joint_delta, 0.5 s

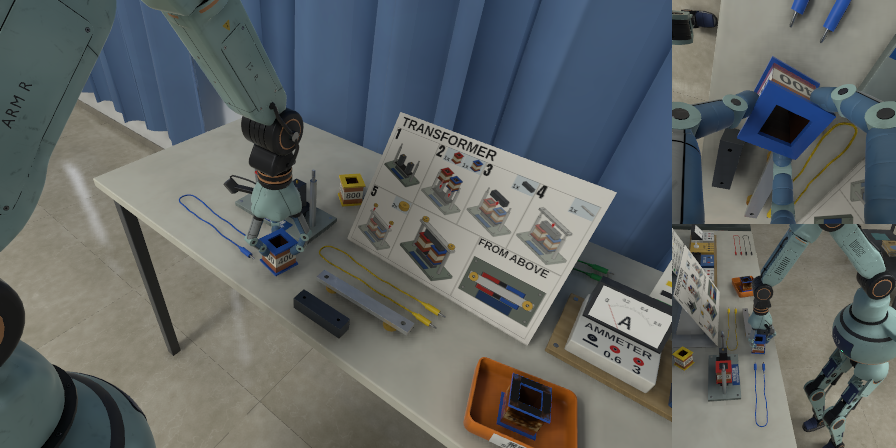R joints 12 30 114 4 29 11, 428 -97 875, 1 1 -100, 89 -46 0, 48, tips 0 -30 145, 29 16 145, -30 15 146. Torso joints 288. Base. Camera -102 -390 1423, 73 24 -63, 36 -93 5

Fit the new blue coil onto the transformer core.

R415461364470672527485t500508497i483492494m518493494 B500500500
